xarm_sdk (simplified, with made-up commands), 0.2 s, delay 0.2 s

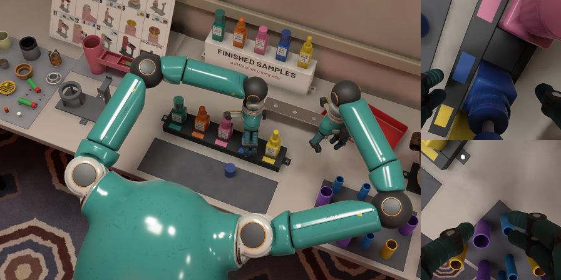R 457 -331 179, -1 1 -100, 68 -73 -1, 35, tips 0 -26 146, 12 25 147, -12 25 147. L 485 -99 59, 0 0 -100, 94 34 0, 95, tips 0 56 146, 12 -56 147, -12 -56 147. Base. Camera -477 -301 1520, 52 18 -84, 35 -94 2
right.set_servo_cartesian([456.7, -331.0, 179.2, -179.3, -0.1, 43.1])
right.set_gripper_position(233)
right.move_thumb(0.0, -26.2, 145.7)
right.move_index(11.5, 25.3, 146.8)
right.move_middle(-11.5, 25.5, 146.7)
left.set_servo_cartesian([484.8, -99.0, 59.3, -179.7, 0.2, 110.0])
left.set_gripper_position(638)
left.move_thumb(0.0, 55.7, 146.1)
left.move_index(11.5, -56.4, 147.4)
left.move_middle(-11.5, -55.7, 147.4)
base.move(0.0, 0.0, 0.0)

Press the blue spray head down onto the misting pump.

right.set_servo_cartesian([456.8, -331.0, 179.0, -179.3, -0.1, 43.1])
right.set_gripper_position(228)
right.move_thumb(0.0, -25.5, 145.8)
right.move_index(11.5, 26.0, 146.7)
right.move_middle(-11.5, 25.2, 146.6)
left.set_servo_cartesian([484.8, -99.4, 38.8, -179.8, 0.2, 107.8])
left.set_gripper_position(835)
left.move_thumb(0.0, 71.1, 145.2)
left.move_index(11.5, -69.4, 146.4)
left.move_middle(-11.5, -69.3, 146.3)
base.move(-0.1, -0.1, 0.0)
